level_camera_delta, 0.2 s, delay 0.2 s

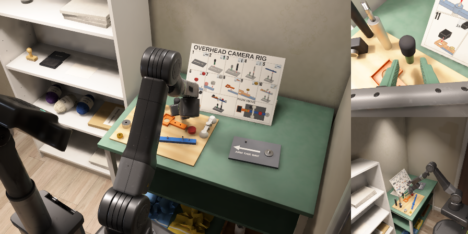R -17 1072 1240, -19 65 74, 97 0 24, 40. Camera 1143, -2 67 74, 100 3 0

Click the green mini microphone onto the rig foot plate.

R491534530501500500500
